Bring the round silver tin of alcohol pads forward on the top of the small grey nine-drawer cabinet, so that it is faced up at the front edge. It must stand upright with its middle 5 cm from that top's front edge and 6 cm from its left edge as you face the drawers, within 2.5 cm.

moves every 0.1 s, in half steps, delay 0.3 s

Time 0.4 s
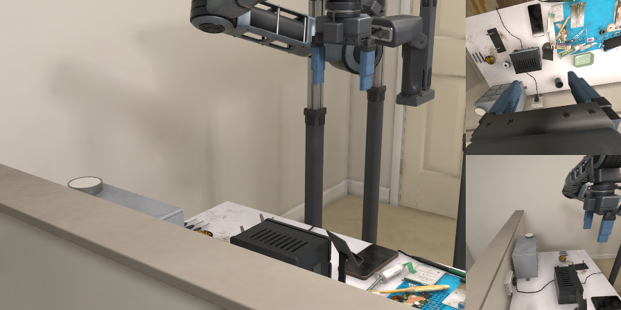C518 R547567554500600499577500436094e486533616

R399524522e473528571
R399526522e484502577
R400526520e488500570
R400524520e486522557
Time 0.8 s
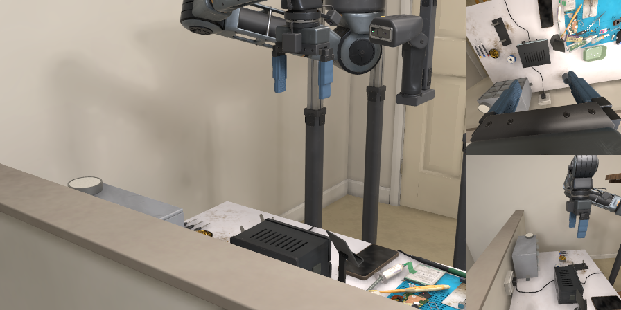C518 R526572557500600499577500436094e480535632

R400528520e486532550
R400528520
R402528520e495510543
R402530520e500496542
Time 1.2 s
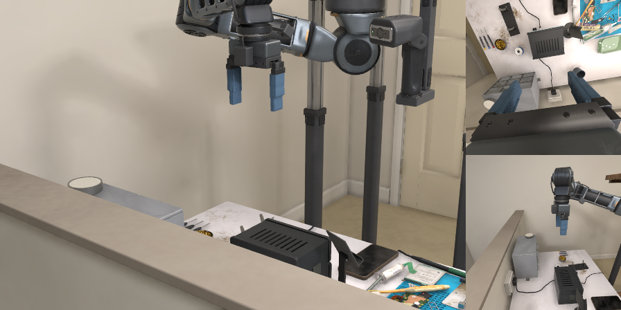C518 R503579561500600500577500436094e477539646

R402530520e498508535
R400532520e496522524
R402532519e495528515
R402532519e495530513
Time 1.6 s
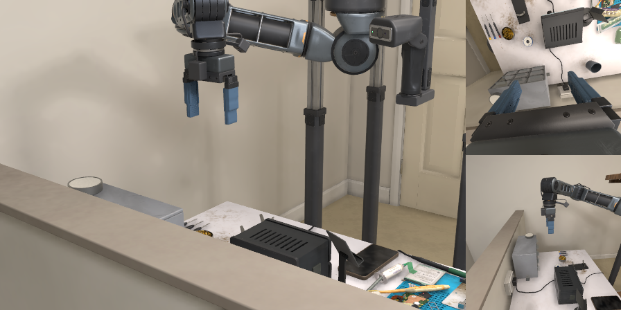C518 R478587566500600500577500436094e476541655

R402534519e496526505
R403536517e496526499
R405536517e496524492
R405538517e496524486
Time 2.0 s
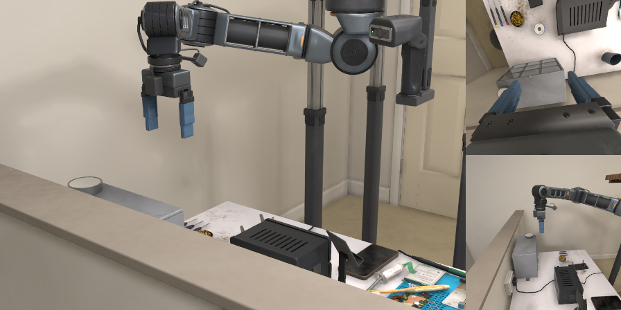C518 R458594569500600500577500436094e475547658

R405542515e498526482
R407544516e497528473
R414542514e499528468
R426540512e500522464
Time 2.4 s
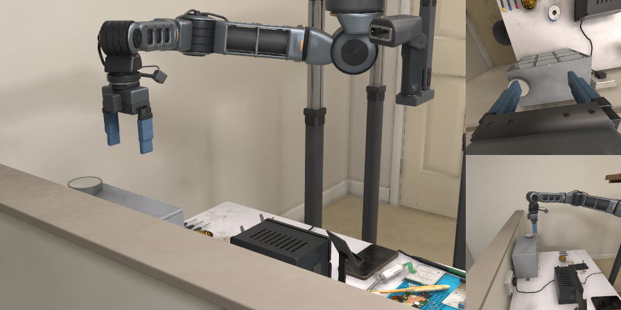C518 R436604572500600500577500436094e474553655

R442536509
R458528506499502502500
R478516501
R494504500
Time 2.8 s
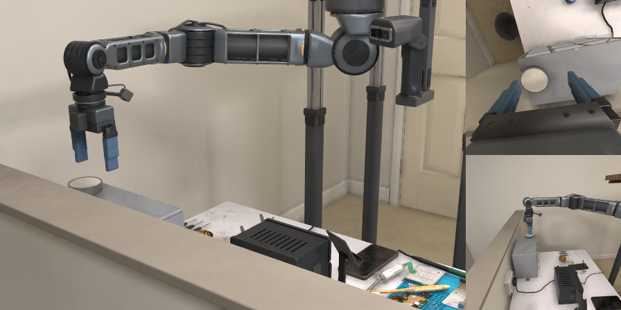C518 R419614575500600501577500436094e474558648

hold
hold
hold
hold
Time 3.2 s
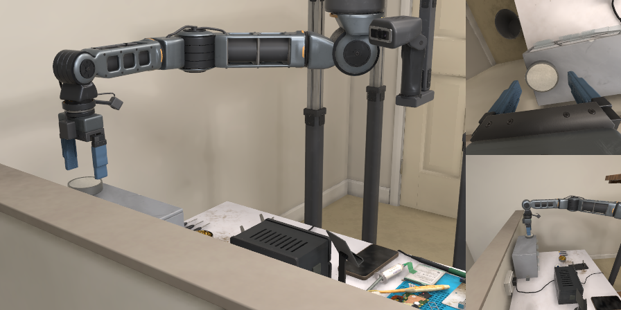C518 R416616576500600500576500436094e474560646

hold
R504494499
R504492499
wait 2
R497512501
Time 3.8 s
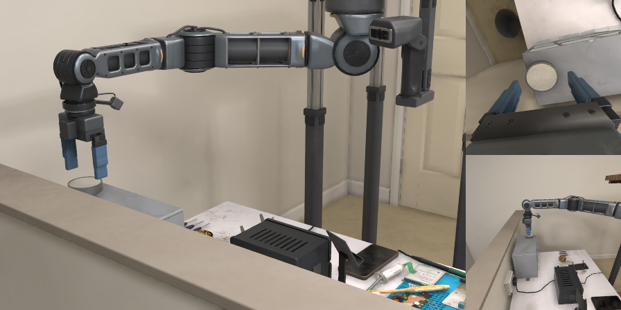C518 R416616576500600500577500436094e474560646

R494526504
R497532503498498499500
R499528502
R502522501
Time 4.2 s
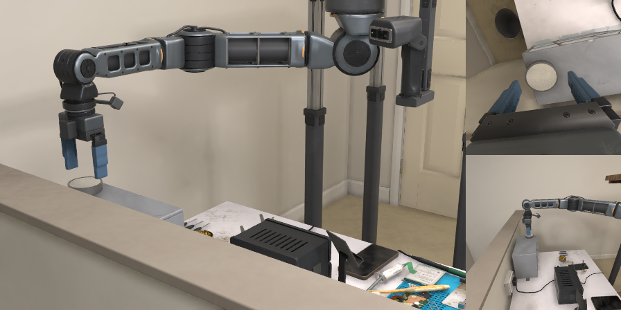C518 R415619576500600500576500436094e474562645

R502516501
R502506501
hold
R502496501500500500477
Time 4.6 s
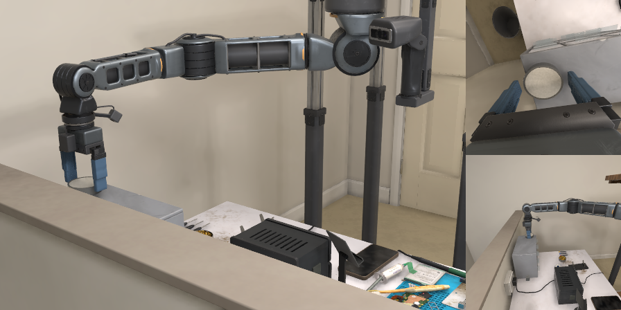C518 R415625576500600499577499436094e474565646

hold
hold
hold
hold
hold
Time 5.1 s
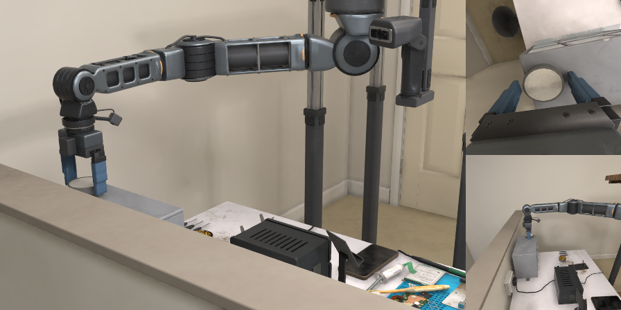C518 R415626576500600499577499436094e474566645

hold
hold
R504494501
R504486501500500500495
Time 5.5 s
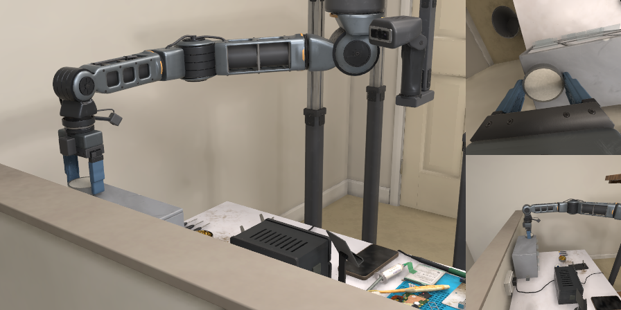C518 R415626576500600499577499436075e474566645

R502478501
R502472501
R502468501e499480497
R502476501e499484496
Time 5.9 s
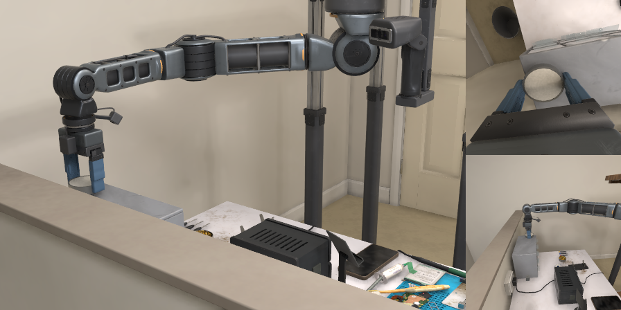C518 R415624576501600499577499436075e474565646

Re499496496
hold
hold
hold
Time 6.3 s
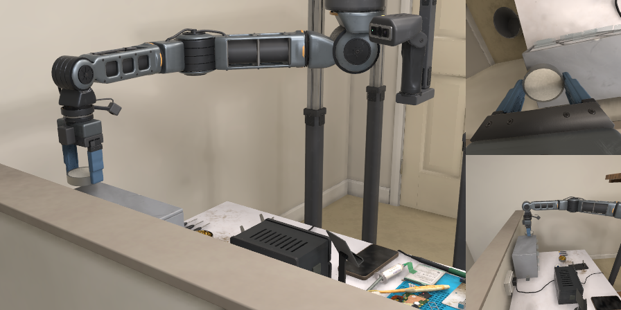C518 R415620576501600499577499436075e474562645

hold
R514492490
R528490480
R542488470
R551488463
R560490455
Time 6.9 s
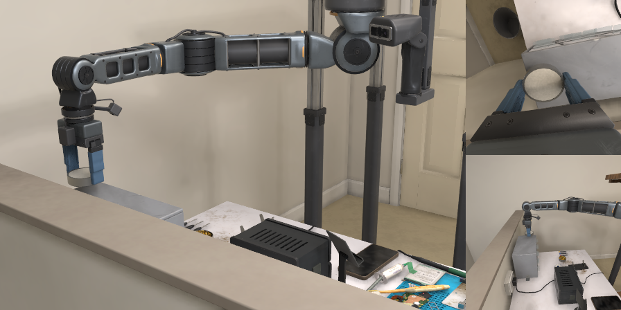C518 R417620574500600499577499436075e474562646

R566492451502500501500
R569494448
R569496448
R567498449
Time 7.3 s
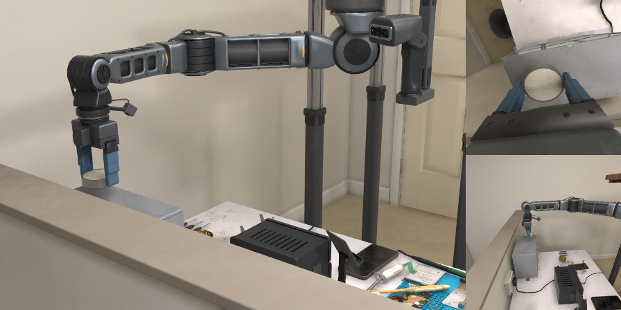C518 R428618566500600500577500436075e474562644

R566502451
R554512460e502486477
R540520470e502486482
R522520485
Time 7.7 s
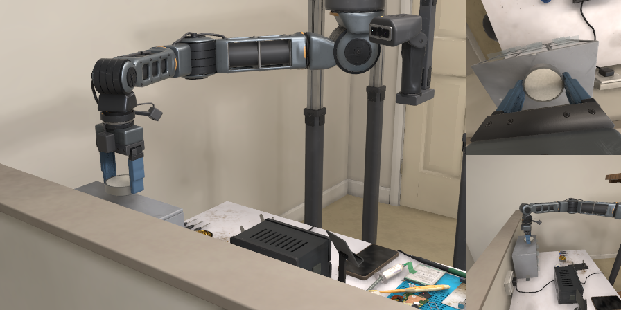C518 R445619553500600500577500436075e474564639

R510522495
R504514499
R502508501
hold
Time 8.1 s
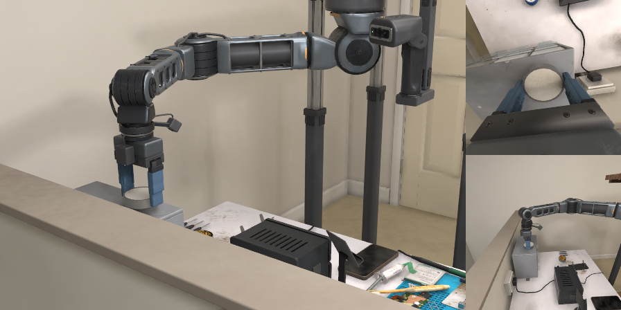C518 R450624549500600500577500436075e475564637

hold
R502496501
hold
hold
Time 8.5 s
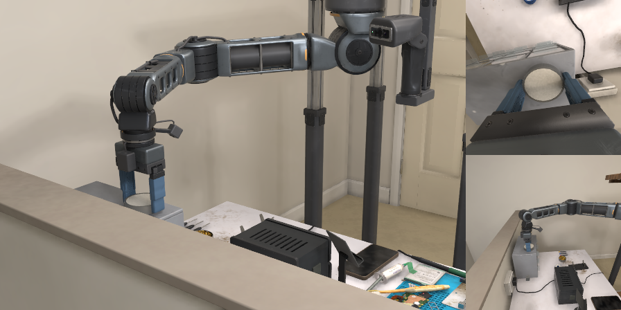C518 R451626548500600500577500436075e475565637

hold
R502496501500500500519
hold
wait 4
R501492503
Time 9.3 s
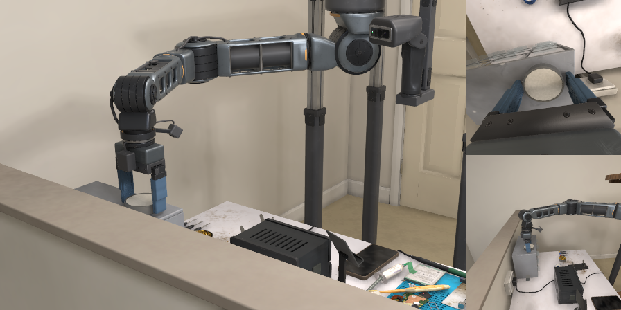C518 R451625548500600500577500436094e475565636

R501480503
R501464503
R504448501
R507436505
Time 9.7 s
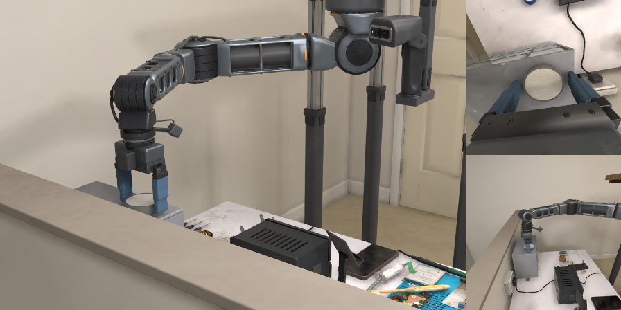C518 R451624549500600500577500436094e475564637

R509430510e500462506
R516428516e500454517
R524432528500502500500e499460527
R529444533
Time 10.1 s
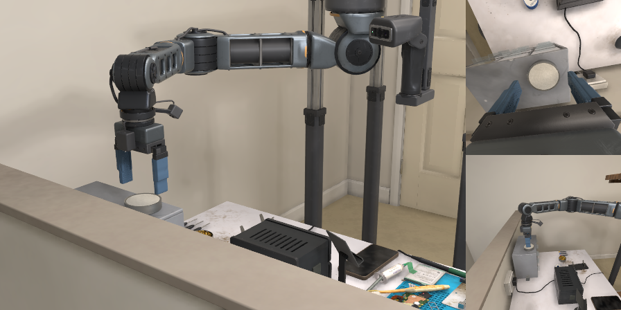C518 R451611550500600500577500436094e475558638

R527460531
R524474523
hold
R505494504
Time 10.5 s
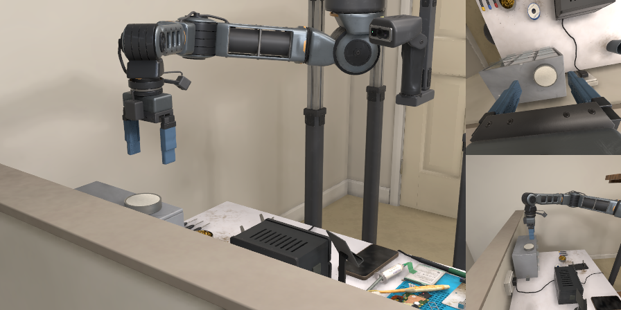C518 R457600556500600500576500435094e474551645

hold
hold
hold
hold
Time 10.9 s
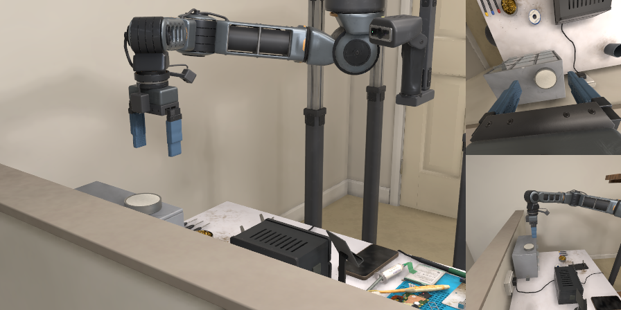C518 R458598557500600500576500435094e474550647

hold
hold
hold
hold
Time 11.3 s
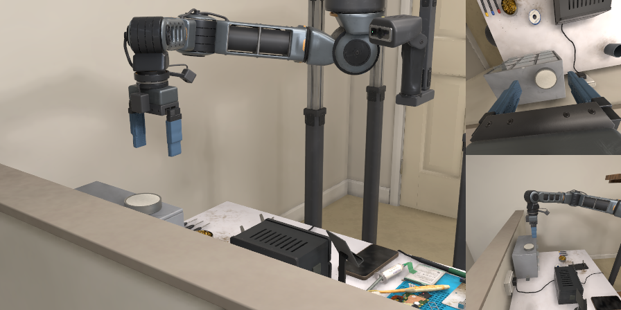C518 R458598557500600500576500435094e474550646

hold
hold
hold
hold
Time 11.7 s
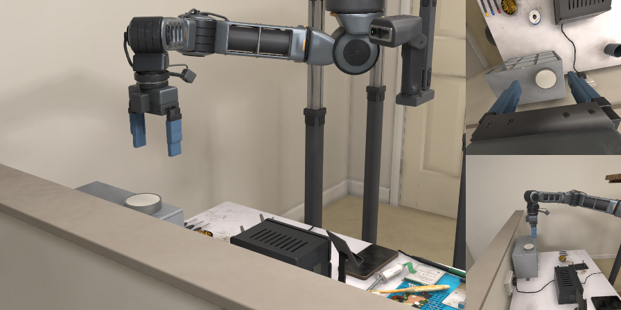C518 R458598557500600500576500435094e474550646

done
